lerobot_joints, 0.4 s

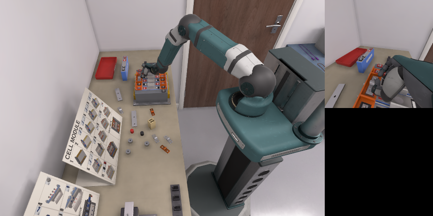R joints 66 72 82 -25 54, 384 -626 115, 61 -17 -77, -27 -96 0, 3, tips 18 34 106, 18 60 107, 6 43 71. Torso joints 845. Base. Camera 495 425 936, -16 -65 -74, -97 25 -1
{"j1.pos": 65.6, "j2.pos": 71.6, "j3.pos": 81.9, "j4.pos": -25.4, "j5.pos": 53.9, "grip.pos": 3, "thumb_x.pos": 17.9, "thumb_y.pos": 34.0, "thumb_z.pos": 106.2, "index_x.pos": 18.1, "index_y.pos": 60.2, "index_z.pos": 107.3, "middle_x.pos": 6.4, "middle_y.pos": 43.1, "middle_z.pos": 70.7, "t1.pos": 844.5, "forward.pos": 0.0, "left.pos": 0.0, "turn_left.pos": 0.0}

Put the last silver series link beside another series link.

{"j1.pos": 65.8, "j2.pos": 71.9, "j3.pos": 82.2, "j4.pos": -25.9, "j5.pos": 53.8, "grip.pos": 5, "thumb_x.pos": 18.0, "thumb_y.pos": 33.1, "thumb_z.pos": 106.4, "index_x.pos": 17.9, "index_y.pos": 60.7, "index_z.pos": 107.3, "middle_x.pos": 6.5, "middle_y.pos": 43.1, "middle_z.pos": 74.0, "t1.pos": 844.6, "forward.pos": 0.0, "left.pos": 0.0, "turn_left.pos": 0.0}
